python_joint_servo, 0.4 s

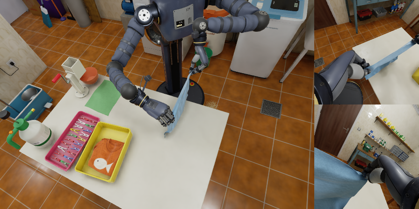R joints 45 52 -21 85 89 -56 -26, 652 -317 1143, 35 34 -87, 73 48 48, 0, tips 14 45 124, 22 50 126, 5 52 126, -12 46 122, -28 49 110. L joints 87 12 -79 115 58 -92 148, 450 -113 1144, 4 -66 -75, -80 -48 37, 0, tips 15 -43 124, 22 -52 126, 3 -44 124, -13 -47 122, -28 -49 109. Torso joints 775. Base. Camera 1020 -430 1879, -53 9 -84, 36 93 -12
right.servo_j([0.786, 0.902, -0.369, 1.490, 1.560, -0.978, -0.445])
right.gripper.move(0.000)
right.move_thumb(0.014, 0.045, 0.124)
right.move_index(0.022, 0.050, 0.126)
right.move_middle(0.005, 0.052, 0.126)
right.move_ring(-0.012, 0.046, 0.122)
right.move_little(-0.028, 0.049, 0.110)
left.servo_j([1.526, 0.215, -1.380, 2.008, 1.020, -1.602, 2.583])
left.gripper.move(0.000)
left.move_thumb(0.015, -0.043, 0.124)
left.move_index(0.022, -0.052, 0.126)
left.move_middle(0.003, -0.044, 0.124)
left.move_ring(-0.013, -0.047, 0.122)
left.move_little(-0.028, -0.049, 0.109)
torso.move(0.775)
base.move(0.000, 0.000, 0.000)

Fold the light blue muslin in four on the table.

right.servo_j([0.867, 0.810, -0.466, 1.406, 1.464, -0.982, -0.428])
right.move_thumb(0.020, 0.077, 0.106)
right.move_index(0.019, 0.030, 0.116)
right.move_middle(0.005, 0.041, 0.120)
left.servo_j([1.484, 0.297, -1.421, 2.014, 0.940, -1.559, 2.508])
left.move_thumb(0.020, -0.077, 0.105)
left.move_index(0.018, -0.029, 0.115)
left.move_middle(0.005, -0.037, 0.119)
